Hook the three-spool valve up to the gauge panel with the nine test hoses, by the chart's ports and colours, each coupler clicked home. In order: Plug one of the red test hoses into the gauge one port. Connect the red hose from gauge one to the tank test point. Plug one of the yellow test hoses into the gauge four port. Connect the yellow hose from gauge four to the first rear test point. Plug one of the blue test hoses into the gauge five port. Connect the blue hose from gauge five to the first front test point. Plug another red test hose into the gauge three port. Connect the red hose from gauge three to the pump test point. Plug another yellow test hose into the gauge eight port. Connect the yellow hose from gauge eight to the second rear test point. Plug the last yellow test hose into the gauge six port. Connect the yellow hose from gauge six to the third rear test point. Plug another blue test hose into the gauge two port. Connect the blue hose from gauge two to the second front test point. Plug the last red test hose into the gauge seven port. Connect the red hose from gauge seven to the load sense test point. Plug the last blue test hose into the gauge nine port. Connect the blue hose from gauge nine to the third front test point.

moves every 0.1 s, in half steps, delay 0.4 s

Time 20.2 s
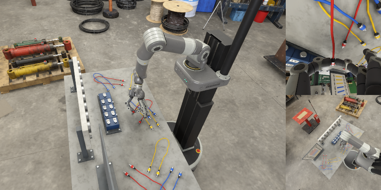C544 R506767485491584446591486462008t500483658i530598675m500514661r470597676e526621478

R518390547492500506500t500512493m500480488e542408556
R522390550488500507500t500514491m500477485
R522392556486500508500t500516490m500475483
R521392558487500510500t500517489m500472480r500499500
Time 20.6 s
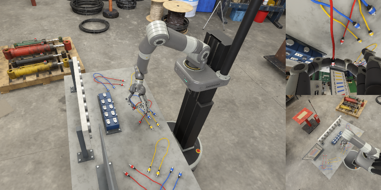C544 R507756488490583446591486462008t500483658i530595676m500514661r470595676e529611482

R519392555485500511500t500519488m500470478
R519390548484500509500
R516386543486500508500t500519487
R514384537486500508500
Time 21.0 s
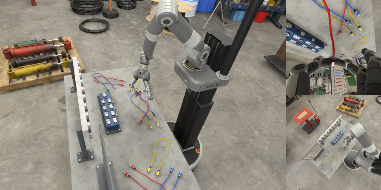C544 R512732499484578440592489462008t500483658i530595676m500514661r470595676e540591497

R512392528486500508500e608452549
R508400518486500508500e608464547
R504404514488498507500e614470557
R503408512490498507500
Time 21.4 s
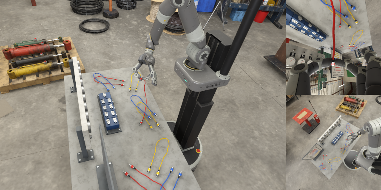C544 R516707510478570433592493462008t500483658i530595676m500514661r470594676e559573514

R505410511490500507500
R504402509489500509500e615500555
R501390508489500509500
R502386506490500507500e597514523
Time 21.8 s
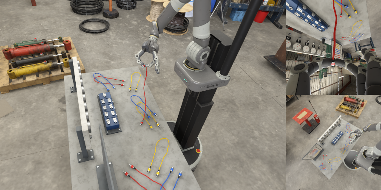C544 R518685514473562427592496462008t500483658i530595676m500514661r470594676e585564526

R501388502492500506500e573512497
R501404502493500505500e542504471
R499424498e514498457
R492464486e488494457
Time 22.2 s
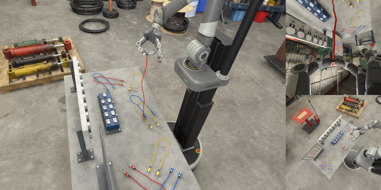C544 R518663517469555423592499462008t500483658i530595676m500514661r470594676e612564539

R480514469e465492476
R470554450497500499500
R462578433499504494500
R458590424501508487500
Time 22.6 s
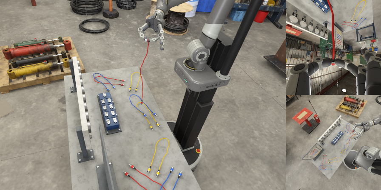C544 R519641517466551421592500461008t500483658i530595676m500514661r470594676e624566534

R459592420501512482500
R458592422500518476500
R458590424501520471500
R458592424501522471500
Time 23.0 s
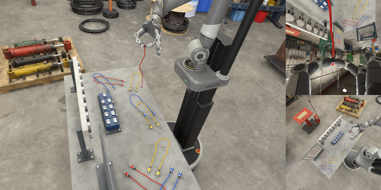C544 R513650507467551421592498461008t500483658i530595676m500514661r470594676e615564531

R458592422498522470500
R459592422495522469500
R458592422496520471500
R458592424494520472500
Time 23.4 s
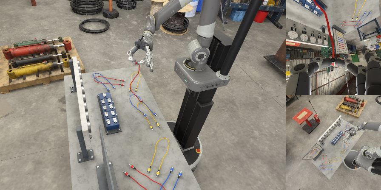C544 R503670490469557424585482451008t500483658i530595676m500514661r470594676e596563528

R458592424492522471500
R458592424492522471500
R458592424491520474500
R458592424487520475500
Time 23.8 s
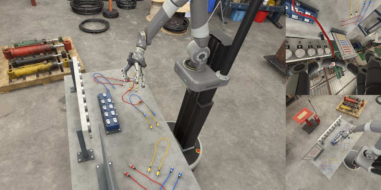C544 R494690473471562427571462441008t500483658i530595676m500514661r470594676e572567521

R458594424486522473500
R458594424485520476500
R458592424484520479500
R458590424488518481500
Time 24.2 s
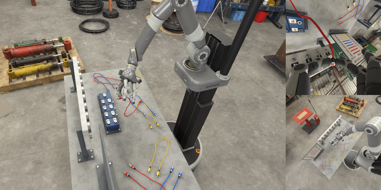C544 R484710456474562426551444435008t500483658i530595676m500514661r470594676e549580510

R457586425490512487500
R458572433492508492500
R461554445
R470534461
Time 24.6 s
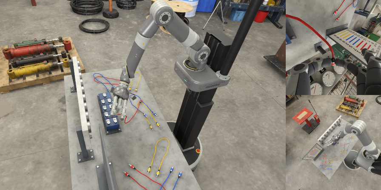C544 R475729439475558422529428437008t500483658i530595676m500514661r470594676e531599500

R481520476
R488510488
R495504493500502500500t500518488i500499500m500472481
R498502496t500515490i500496502m500477485r500497502
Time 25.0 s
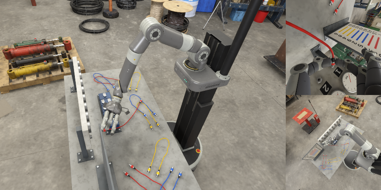C544 R465745424475555421519422440008t500483658i530595676m500514661r470594676e521616493

Rt500511493i500494502m500482489r500494503
Rt500509494i500497501m500485491r500496502
Ri500501500r500499500
Ri500503499r500503499
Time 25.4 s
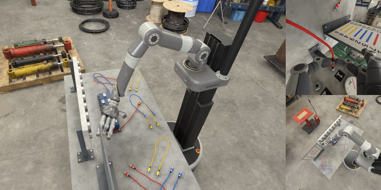C544 R462747420474555421519423440008t500483658i530594676m500514661r470594676e520620491

R500500500
Ri500502499r500503499
R493498499
R484498498503498501500
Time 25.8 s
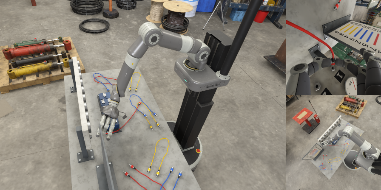C544 R462748420474555421519423440008t500483658i530591678m500514661r470590678e520620490

R480498498
R481498495
R485500496
R489500496e500506491
R490498498500500500500
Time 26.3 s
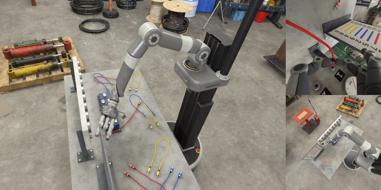C544 R460747420474556421520423439008t500483658i530594677m500514661r470594677e520621490

R492498497
R493500499
R493500499
R493500499e491504519
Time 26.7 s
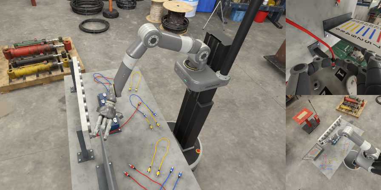C544 R457747419474556421520423439008t500483658i530594677m500514661r470594677e520622490

R492500497e484504538
R493500499e480506544
R491500500t500512493m500482489r500501499e482506543
R490498498t500513491m500479487e486508532
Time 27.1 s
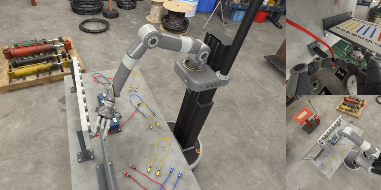C544 R455747418474556421520423439008t500483658i530594677m500514661r470594677e519623489

Rt500515490m500476485
Rt500517489m500474483
Rt500519488m500471480
hold
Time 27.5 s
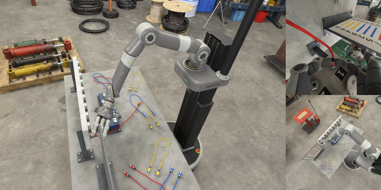C544 R454747418474556421520424439008t500483658i530594677m500514661r470594677e516624498

R496500500t500509495m500485492
R498500501t500499500m500499500
R501500502t500498500m500501500
Rt500497500m500503500
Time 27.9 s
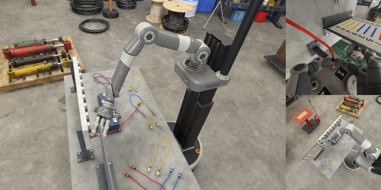C544 R454747418475556421520424439008t500483658i530594677m500514661r470594676e515624500

R506502498t500497500
R511508491m500503500
R511510491501500502500t500499500i500504498m500502500r500504498
Rt500501499i500516492m500501499r500515492
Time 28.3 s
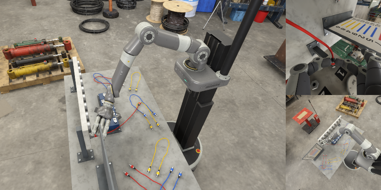C544 R454747418474556421520424439009t500482658i530594677m500514661r470595676e515624500

R500500500500500500500i500520489r500517491
Rt500502500i500522486m500498499r500522486
Rt500505500i500518486m500495500r500519487
hold
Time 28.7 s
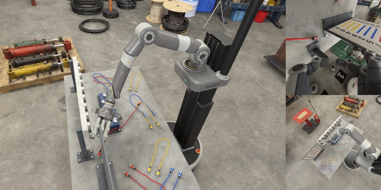C544 R456749417474556421521424439015t500479658i530594676m500517661r470595676e515624499

Rt500505500m500495500
Rt500504500i500503498m500495500
Rt500504500m500495500
Rt500504500m500495500
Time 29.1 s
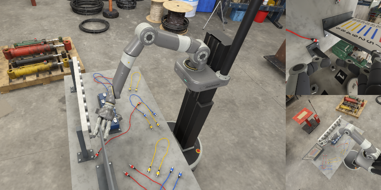C544 R456749417474556421521424439011t500481658i530618662m500516660r470618662e515625499

R497498499t500504500
R494498496t500500499m500498499
R491498495t500502499i500497502m500496498r500496503
R489500496i500495504r500494505
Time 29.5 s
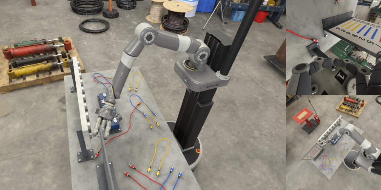C544 R456749417474556421521424439000t500486658i530626656m500510660r470624657e515625499

R488500498t500502499i500494505m500496498r500493506
R490500498i500492506r500493506
R492500497i500492506r500493505
R495500498i500493505r500496503
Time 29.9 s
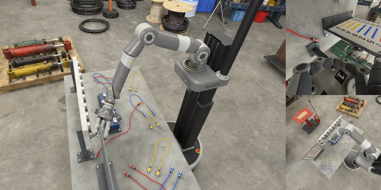C544 R455749416474556421521424439000t500488658i530624657m500508661r470624658e515625499

R496500500i500495503e495504509
Ri500497502r500496502
Rt500501499m500497498r500497502
Rr500496502
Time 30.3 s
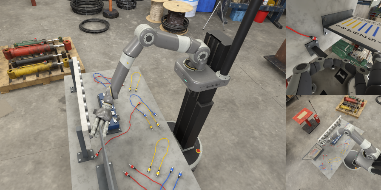C544 R452749415474556421521424439000t500488658i530616664m500508660r470616664e515626498

hold
hold
R501500502
R503500503r500499501
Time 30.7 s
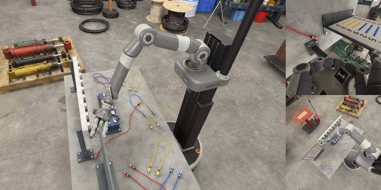C544 R452749415474556421522424439000t500488658i530611667m500508660r470613666e514626499

R503500503t500501499
hold
hold
hold
Rt500500499i500501499m500500499r500501500
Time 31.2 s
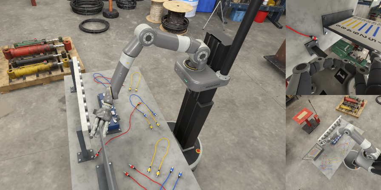C544 R452749415474556421521424439000t500488658i530611667m500507660r470611667e514626499

Rt500495500i500507495m500506500r500505497
Rt500491500i500511492m500512500r500505496
Rt500490501i500511492m500512500r500506495
Rt500493500i500508493r500507495
Rt500497500r500509493
Rm500501500
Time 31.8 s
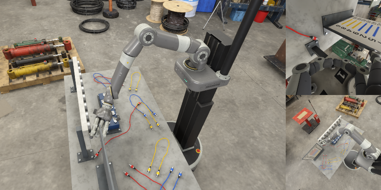C544 R453749415474556421521424439000t500487657i530612666m500509660r470613666e514626500

hold
R507490517
R518474540
R538478567503500497500
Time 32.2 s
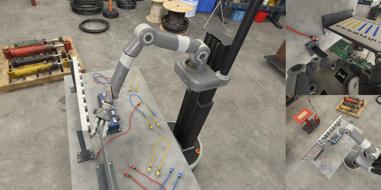C544 R453749415474556421521424439019t500478658i530623658m500520660r470622660e514626500

R564500583509500490500
R579520581519486498500
R579532571531464517500
R574536564539448529500
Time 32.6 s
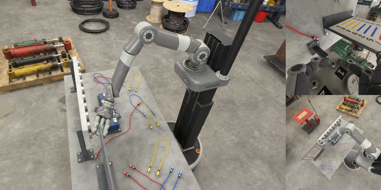C544 R454746420474556422521424439019t500478658i530624657m500520660r470625657e515622502

R570534561540440533500
R569534559540434533500
R569534557540430531500
R569534557536428528500
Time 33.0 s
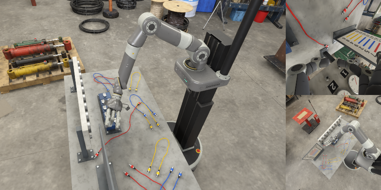C544 R470749437480566428530434431019t500478658i530624657m500520660r470625657e519613507

R569534557535428524500
R563542554529438516500
R555550546520456506500
R538548532513476499500
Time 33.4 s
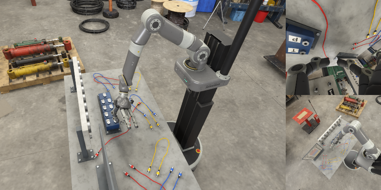C544 R486757450493582443575467443019t500478658i530624657m500520660r470625657e523608503

R517538514
R503524503502498499500
R500514500
R500506500
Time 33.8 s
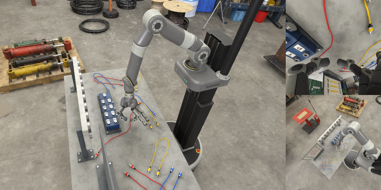C544 R499766462503592460597487478019t500478658i530624657m500520660r470625657e524608500

hold
hold
R498526501e484524509
R496550502e471546515
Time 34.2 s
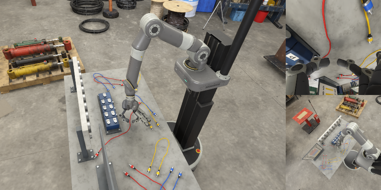C544 R501772464506592462597486481019t500478658i530624657m500520660r470625657e521612499

R496556502
R496546502
R500536500
R500526500
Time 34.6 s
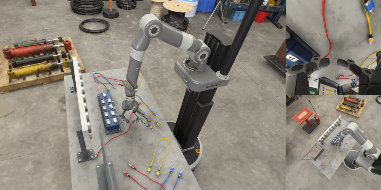C544 R501774464506593463597486481019t500478658i530624656m500520660r470625657e520615500

R500520500
R498512501
R503508501
Rt500498502
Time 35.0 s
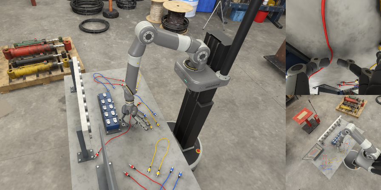C544 R501785464506593463597486481019t500478658i530624656m500520660r470625657e514624501

Rt500503502m500495500
hold
hold
R504506500t500502501m500495500
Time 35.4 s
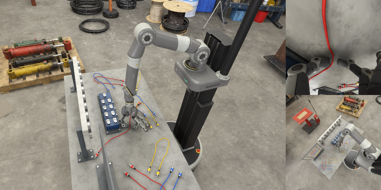C544 R500787464505593463597487481018t500479656i530624656m500520660r470625657e513627502

Rt500502501m500495500
Rm500495500
Rt500502502m500495500
Rt500502502m500495500
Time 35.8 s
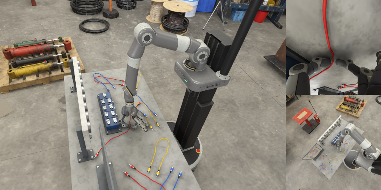C544 R500787464505593463597487481011t500482656i530624656m500516660r470625657e513627502

Rt500503502
Rt500503501m500495500
R506490499t500503501m500495500
R504460498t500503501m500495500
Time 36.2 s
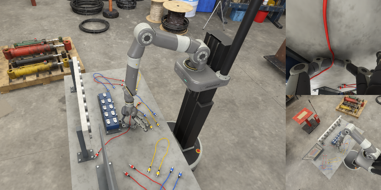C544 R500788464505593463597487481003t500484656i530624656m500511660r470625657e513627502

R501432497t500504500
R502418499t500505500
R503416501500502500500t500504498i500500501m500492495
R504416498502506499500t500511493i500497503m500480487r500497503
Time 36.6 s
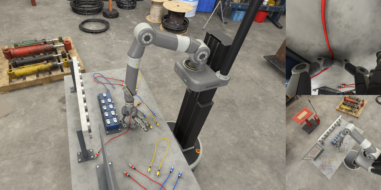C544 R501787465506593463597487481000t500487658i530624656m500507661r470625657e514626502

R510416498501510497500t500517487i500493506m500470477r500493506
R515416495499512498500t500519485i500491507m500468473r500492507
R533436490500514500500t500520485i500491507r500492506e549440507
R554470488500516500500i500495504r500492506
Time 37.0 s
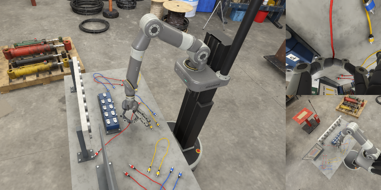C544 R501770464505593462597487480000t500488659i530625656m500507663r470625657e522611500

R561504484500514500500i500497502r500492506
R555526487501512497500r500492505e498510481
R547538488501512497500i500499500r500492505e502522449
R547546488500512500500i500497501r500496503e503532431
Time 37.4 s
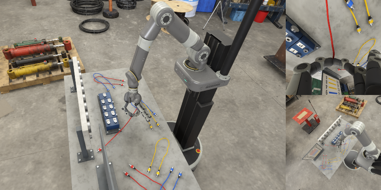C544 R505753463502593462595487471000t500488659i530612667m500506662r470617664e534595499

R550554489500514500500i500496503r500494503
R550562489500514500500i500493504r500496502
R550566489499514503500r500501499
R544568490499512503500i500499500
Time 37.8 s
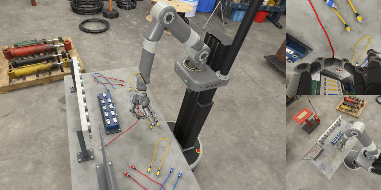C544 R517757460499593463591486461000t500488659i530608670m500506662r470607671e535596495

R532570493501508502500i500499500
R520562496i500498501
R508548499i500496502
R503528501t500517487i500499500m500472477r500507496
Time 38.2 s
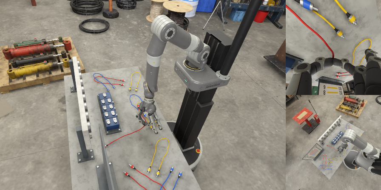C544 R528770457495593462587486452000t500488659i530601674m500506662r470599676e536608477

R503510501t500506494i500511493m500488488r500509494
Rt500492498i500516490m500509496r500515489
R500500500t500487499i500520487m500516498r500511492
Rt500485500i500517487m500518499r500509493
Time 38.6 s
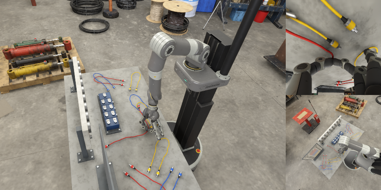C544 R532784456493593463585486449000t500488659i530600674m500506662r470603673e535622466

Rt500490500m500512501r500509492
Rt500496500r500506495
Rm500500501r500505496
R500490500r500505496
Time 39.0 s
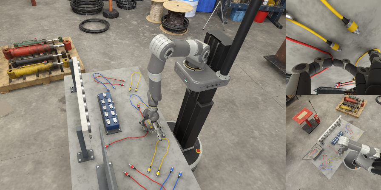C544 R533785456493593463585486449004t500484657i530614666m500511658r470615665e535624465

R500470500m500499500
R501458502r500502498
R500454500
R500456500r500502498
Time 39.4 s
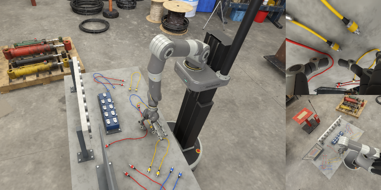C544 R533785456493593463585486449025t500475657i530624657m500523660r470621660e535624465

R500460500
R500470500r500503497
R499484498
R499494498
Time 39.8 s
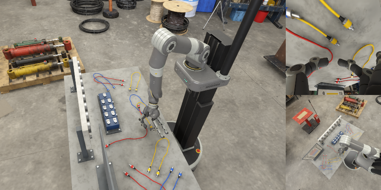C544 R533777456493593463585487449024t500475658i530624657m500522660r470623659e537615468

R500496500
hold
hold
hold
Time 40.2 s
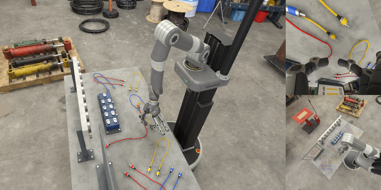C544 R533771456493593463585487449024t500475658i530624657m500522660r470622659e539608472

R501470497t500504500m500497500r500502498
R500434496498500501500t500504498i500498502m500493497r500501499
R495404493494498507500t500503500i500501500m500497500r500503497
R489390490490492513500t500505498i500498502m500493497r500502498
